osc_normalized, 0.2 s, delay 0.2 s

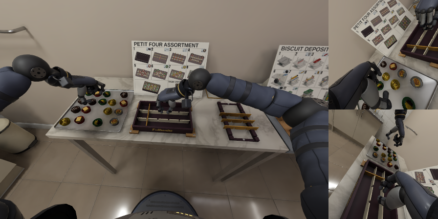R 491 13 74, 4 6 -100, 28 96 6, 14, tips 15 32 124, 24 61 125, 6 61 126, -10 40 66, -22 39 59. L 511 330 122, 0 0 -100, -89 45 0, 29, tips 16 -16 107, 16 -77 108, 6 -44 74, -10 -40 66, -21 -39 60. Base. Head 2 48. Camera 129 3 484, 67 3 -74, 4 -100 0

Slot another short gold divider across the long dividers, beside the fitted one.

[-0.033, -0.248, -0.002, -0.008, 0.007, -0.224, 0.70, 0.000, 0.000, 0.000, 0.000, 0.000, 0.000, 0.000, 0.000, 0.000, 0.000, 0.000, 0.000, 0.000, 0.000, 0.000, 0.000, 0.000, 0.000, 0.000, 0.000, 0.000, 0.40, 0.000, 0.000, 0.000, 0.000, 0.000, 0.000, 0.000, 0.000, 0.000, 0.000, 0.000, 0.000, 0.000, 0.000, 0.000, 0.000, 0.000, 0.000, 0.000, 0.000]
